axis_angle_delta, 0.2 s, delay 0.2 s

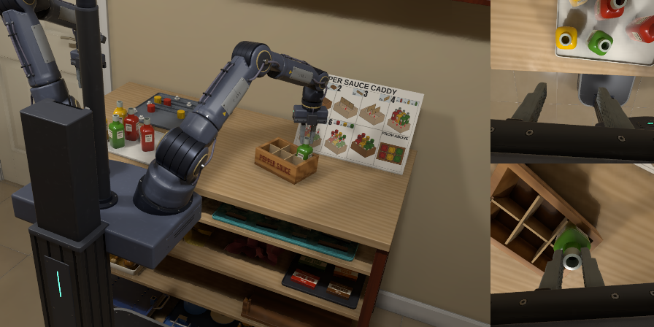R 595 -388 129, 0 0 -100, 47 -88 0, 22. L 355 329 240, 0 0 -100, -1 -100 0, 66. Base. Camera -991 -804 962, 80 32 -50, 41 -91 7

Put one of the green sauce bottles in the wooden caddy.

right position: 0.0 0.0 -0.2; gripper: 4.2
left position: 0.0 0.0 0.0
base: 0.0 0.0 0.0
